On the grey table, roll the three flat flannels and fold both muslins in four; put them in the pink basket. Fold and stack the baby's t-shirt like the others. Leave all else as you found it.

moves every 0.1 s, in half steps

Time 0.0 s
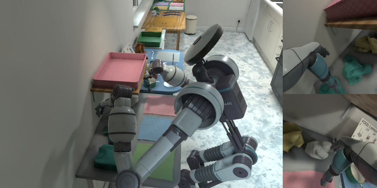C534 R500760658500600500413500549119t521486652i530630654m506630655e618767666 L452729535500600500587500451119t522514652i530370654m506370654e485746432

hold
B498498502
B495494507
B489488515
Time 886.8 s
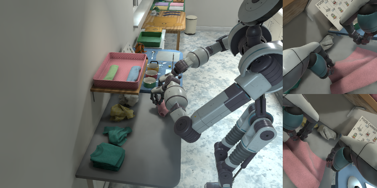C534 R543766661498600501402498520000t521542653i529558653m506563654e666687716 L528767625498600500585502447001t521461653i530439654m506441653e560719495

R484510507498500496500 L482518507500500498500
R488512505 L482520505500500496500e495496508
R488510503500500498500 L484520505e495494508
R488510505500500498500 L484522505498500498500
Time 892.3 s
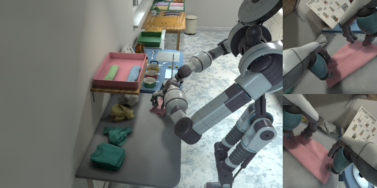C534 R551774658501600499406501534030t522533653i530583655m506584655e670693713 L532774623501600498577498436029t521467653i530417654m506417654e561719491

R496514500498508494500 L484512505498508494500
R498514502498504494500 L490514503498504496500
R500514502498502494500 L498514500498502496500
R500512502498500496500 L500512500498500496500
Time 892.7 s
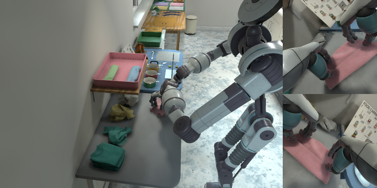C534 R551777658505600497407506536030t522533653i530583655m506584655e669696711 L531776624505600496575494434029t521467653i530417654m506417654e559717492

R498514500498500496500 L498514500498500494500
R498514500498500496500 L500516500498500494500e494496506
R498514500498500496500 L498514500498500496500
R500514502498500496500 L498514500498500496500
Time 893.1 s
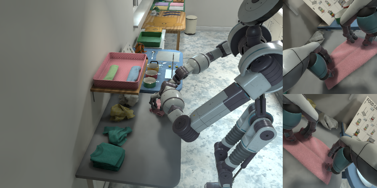C534 R551779658508600496407509536030t522533653i530583655m506584655e668697711 L530779624508600495575490434029t521467653i530417654m506417654e559717494

R500514500498500496500 L500514502498500496500
R500514500498500496500 L500514502498500496500
R500512500498500496500 L500510500498500496500
hold
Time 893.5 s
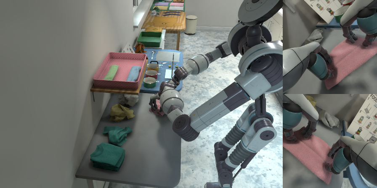C534 R551782658511599494407512536030t522533653i530583655m506583655e667698710 L530781624511599493574487434029t521467653i530417654m506417654e559717495

L500504500
R500502500
Lt500500501m500499501
Rt500495501i500503500m500503500 Lt500504501i500495501m500494501
R500502500500500502500t500491501i500508500m499508500 L502504498500500502500t500509500i500490500m500490500
Rt500486500i500513499m499513500 L504504496t500514500i500485500m500485500
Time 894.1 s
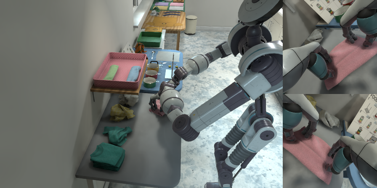C534 R551782658510599494407512536036t522530653i530586655m506586654e667698710 L531781624510599493575488434036t521470654i530414655m506413654e559717495

R500502500502500502500t500483500i501516499m500516500 L506504496502500502500t500517499i500482499m500483500
R498502500502500502500t499483499i501517499m500517500 L504504496502500502500t500517499i500482500m500482500
R500502500502500502500t499487499i500513499m500513499 L504506496t500513499i500487500m500486500
L504504496500500502500t500505500
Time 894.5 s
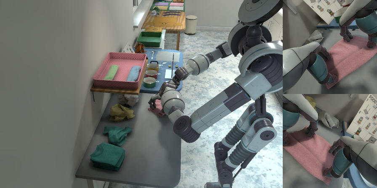C534 R551782658509600495407510536073t521511653i530605653m505604654e668698710 L532781623509599495575490434075t521490653i530395654m506395653e559718493

R500502502500500502500t500501500i500502500m500505500 L504506498500500502500t500496501m500494501
R498502500500500502500t500511500i500494501m500498501 L504506498t500489501i500504501m500502501
Rt501516500i500490501m500495501 L504504498500500500500t500487500i500508501m500505501
R500502500502500502500m500494501 L504506496500500500500t500490499i500509500
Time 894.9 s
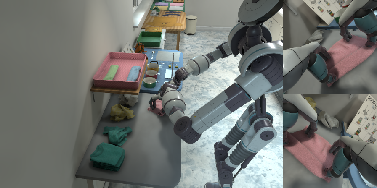C534 R551782658508600496407509536065t521518653i530601654m505605654e668699710 L532781623507600496575492434066t521482653i530396655m506394654e560718492

L504506496
Rt500504500i500497500m500497500 L504504496t500495500i500505500m500504500
R498500500t500502500 L504504496498500500500t500497500i500503500m500504500
R498496500m500498500 L502500498t500499500m500504500
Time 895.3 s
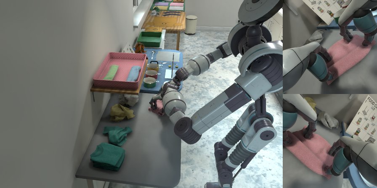C534 R551782658507600497407508536054t522524653i530596654m506600654e668699710 L533781623506600496575492434053t521475653i530403655m506399654e561719492

R498490500 L500492498i500502500m500503500
R500484500t499500500m500499500 L498484498t500501500i500501500
R500478500t500499500 L498478498
R500474500e497480512 L500474500m500501500
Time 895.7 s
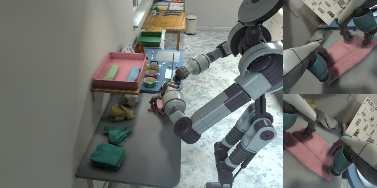C534 R551779658507600497407508536053t521524653i530596654m506599654e668697710 L533778622506600495575492434052t522475653i530404655m506402654e560718492

R500472500t500492500i500503500 L502472500t500506500i500499500m500501500
R500478500i500504500m500501500 L500478500t500509500i500496500m500498500
R502490500
L500498500
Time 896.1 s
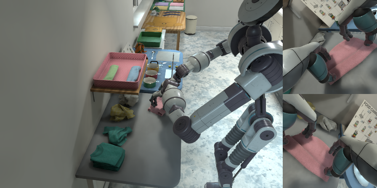C534 R551774658507600497407508536062t521517653i530599654m506599654e668694712 L533774622506600495575492434061t521483653i530401655m506400654e559717491

hold
hold
R506498496500500502500t500504500i500497500m500497500 L506498498502500502500t500495500i500504500m500503500
R512496493502500506500t500508500i500493500m500493500 L510496495502500504500t500491500i500507500m500507500e501500488
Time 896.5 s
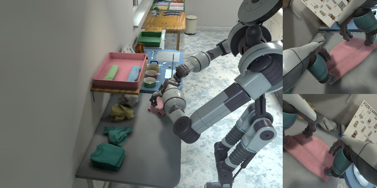C534 R551774658506600497407507536059t521519653i530598654m506598654e668694712 L533774622506600496575493434059t521481653i530403655m506402654e559717491

R515496491502500506500t500511500i500490500m500491500 L514496493504500506500t500489500i500510500m500510500e503502486
R515496489504500506500t500511500i500489500m500490500 L512496493504500506500t500489500i500510500m500510500
R515496491504500506500t500509500i500490500m500490500 L514498493502500506500t500491500i500510500m500510500
R515496491504500506500t500504500i500495500m500498500 L511498491502500506500t500492500i500505500m500504500
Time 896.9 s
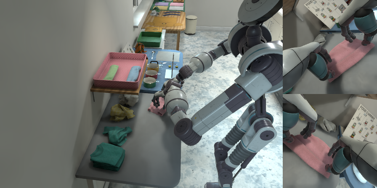C534 R555773656501600500407502536033t522531653i530585654m506585654e671694712 L536773621502600498575498434033t522468653i530415655m506415654e560718488

R515496491502500506500t500501500i500499500m500499500 L514496493502500506500t500499500i500505500m500505500
R515498491502500504500t500498500m500499500 L511496491502500506500t500499500m500504500
R515498489502500504500t500501500i500497500m500495500 L514496493504500506500t500501500i500501500m500499500
R515496491504500506500t500503500 L512496493t500496500i500503500m500500499
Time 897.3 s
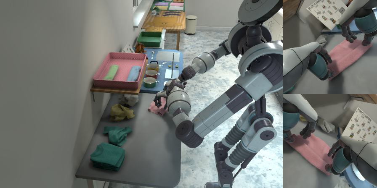C534 R557772654498600501407498537031t522531653i530583654m506583654e674693712 L538772619498600501575502434029t522467653i530418655m506417654e562719485

R515496491504500506500t500504500m500497500 L512496493502500504500t500499500i500501500m500502500
R515496491504500506500t500500501i500501500m501500500 L512496493502500506500i500501500m500501500
R515496491502500504500t500503500i500498500m500499500 L513498491504500506500t500497499i500503499m500501500
R517498491502500504500t500501500i500499500 L511496491504500506500t500501500i500499500m500499500
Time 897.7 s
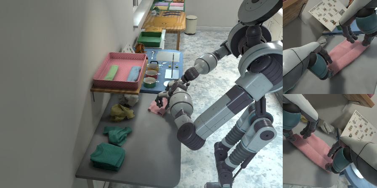C534 R560771652494600504407493536026t522534653i530581654m506581654e676693712 L540771618494600503575507434024t522464652i529421654m506418654e564720482

R515496491504500506500t500503499 L512494493502500506500t500498500i500501500m500501500
R515498489504500506500t499500500 L514496495502500506500t500495499i500503499
Lt500494499m500502500
Rt500499500 Lt500502501i500497501m500500501
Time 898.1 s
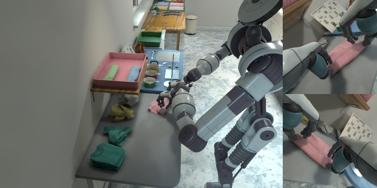C534 R563771651491599506407489536025t521535653i530581654m506581654e679693712 L542770617491599505575510434018t522460652i529424653m506419654e565721480

R500500500
hold
Li500499500
hold
R500504500 L500504498
R500512500502500502500 L500512498502500502500e502500496
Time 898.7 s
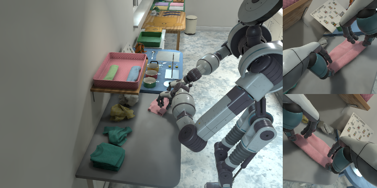C534 R563771651491599506407490536025t521535653i530581654m506581654e679693712 L542771617491599505575510434025t522465653i530419655m506419655e565721480

R502518498502500504500 L502518498502500504500
R502520498502500504500 L502520500502502506500
R502520500502500504500 L502520500502502504500
R502520500502500506500 L500520500502500504500
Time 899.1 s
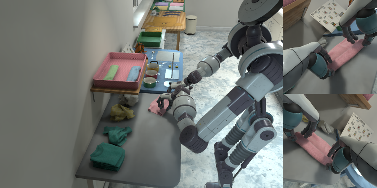C534 R563775651489599507408487536025t521535653i530581654m506581654e680696710 L542774617488599506574513434025t522465653i530419655m506419655e567723479

R502518500 L500518500502500504500
R500516500 L500518500
R500514500 L500514500
R500514500e498506496 L500514500
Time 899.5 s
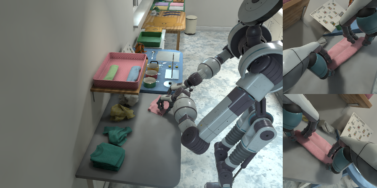C534 R563778651487599508408485536025t521535653i530581654m506581654e681698708 L542778617486599507574515434025t522465653i530419655m506419655e569724479

R500514500e498506496 L500514500
R500514500e498506496 L500514500
R500514500e500508494 L500514500
R500516500e502508494 L500514500
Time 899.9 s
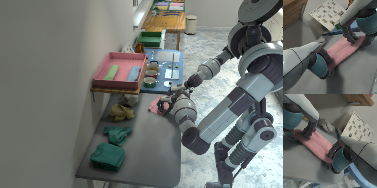C534 R563781651487599508408485536025t521535653i530581654m506581654e681699708 L542781617486599507574515434025t522465653i530419655m506419655e570725479

R500512502e500504496 L500512498
L500508500
R502506502 Lm500501500
Ri500500501
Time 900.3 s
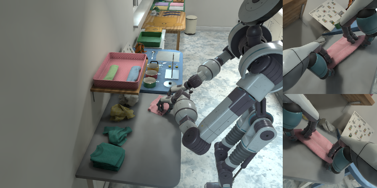C534 R563782651486599508408484536025t521535653i530581654m506580654e682700707 L542781617486599508574515434025t521464653i529419655m506419655e570725479

Li501500500m500501499
Rt500502500i500498500m500497500 Lt500497500i500504500m500504500
Rt500504501i500494500m500496501 Lt500495500i500505500m500505500
Rm500495500 Li500506500m500505500
Rt500504500i500495500m500495500 Lt500495500i500506500m500506500
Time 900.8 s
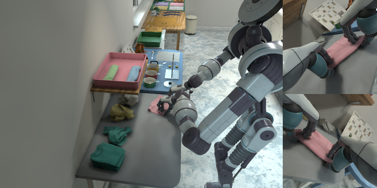C534 R563782651486599508408484536019t522538654i530577655m506577655e682700707 L542781617486599508574516434017t521460653i530423655m506423655e570725479

Rt500506500i500494500m500494500 L500506498t500496500i500507500m500505500
Rt500506500i500493500m500494500 Lt500496500i500508499m500506500
Rt500505499i500493499m500494499 Lt500496500i500508499m500506499
R502506500t500506499i500497499m500493499 Lt500496500i500508499m500506499
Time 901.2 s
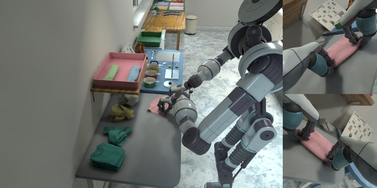C534 R563782651486599508408484536008t522543654i530572655m506572655e682700707 L542781617486599508573516434006t522456653i530429655m506429655e570725479

Rm500493499 Lt500496500i500503500m500506500
Rt499505500m500497499 Lt500495500i500501499m500505500
Rt499505500m500499499 Lt500494500m500506500
Rt499506500 Lt499493499m500501499
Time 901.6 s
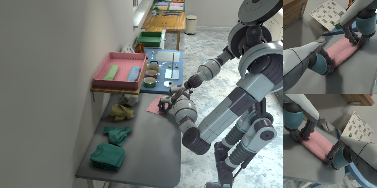C534 R563782651486599508408484536004t522546654i530572655m505570655e682700707 L542781617486599508573516434001t522453654i530430655m506433656e570725479

Rt499507499 Lt499492499
Rt499504498i500497499m500497499 Lt500494498i500504499m500504498
Rt500507497i500494498m501495498 Lt500492497i500507498m500506498
Rt500511497i500492498m501494498 Lt500490496i500509497m500507498
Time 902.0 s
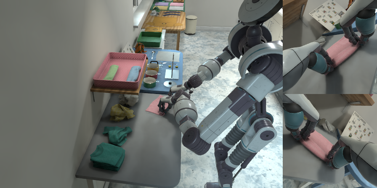C534 R563782650486599508408484536002t522548654i530571655m506571655e682700707 L542781617486599508573516434000t522451654i530430655m506433655e570725479

Rt500511497i500492498
hold
Li500507498
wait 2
R502502500 L500506496
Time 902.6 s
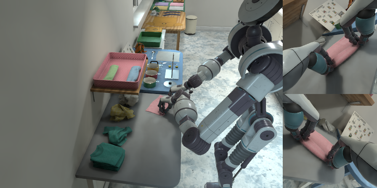C534 R563782651486599508408484536001t522549654i530571655m506570655e682700707 L542781617486599508573516434000t522451654i530430655m505434655e570725479

R502498500 L502502496
R502496500 L502500496
R504494500 L504498496
R506496498500498498500 L510498493500496498500
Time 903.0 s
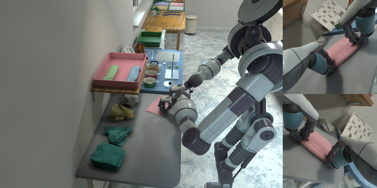C534 R563780650487599508408485536001t522549654i530570655m506569655e682699708 L543780616486599508574515434000t522451654i530430655m505435655e570725478

R508498497500492498500 L518500493500492498500
R508498499500490498500 L522500493498490498500e512510503
R510498501500490500500 L522500493498488500500e510510505
R508500499500490500500 L522500493498488500500
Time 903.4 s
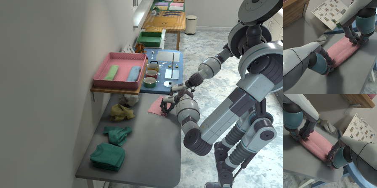C534 R565780650487599507406485530001t522549654i530570655m506569655e682695710 L547780615486599506578515440000t522451654i530430655m505435655e572727479

R510502497500490498500 L522502493500490498500
R508498499500490498500 L522500493500490498500
R508498499498488498500 L521500491498490498500
R508500497498488498500 L524500492498488498500
